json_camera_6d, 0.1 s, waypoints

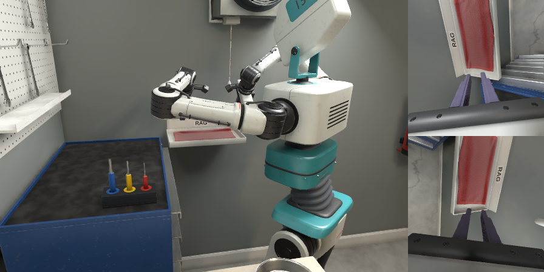R 160 -114 1386, -13 53 84, -14 -85 51, 26. L -102 -100 1337, -13 52 84, 14 85 -51, 26. Base. Camera 477, 1 -95 -32
{"right": {"position": [0.160, -0.114, 1.386], "rotation": [-0.982, 0.052, -0.180, -0.138, -0.849, 0.511], "gripper": 0.026}, "left": {"position": [-0.102, -0.100, 1.337], "rotation": [0.982, -0.051, 0.184, 0.140, 0.850, -0.508], "gripper": 0.026}, "base": [0.000, 0.000, 0.000]}

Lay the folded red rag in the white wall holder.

{"done": true}
